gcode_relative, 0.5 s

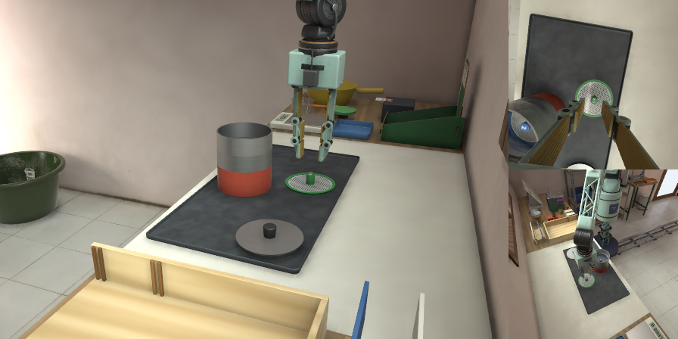R 768 -633 94, -1 1 -100, 0 -100 -1, 44. Base. Camera -283 -877 487, 86 33 -39, 36 -93 1

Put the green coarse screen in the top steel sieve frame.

G91 G1 X0.5 Y-1.3 Z-11.6
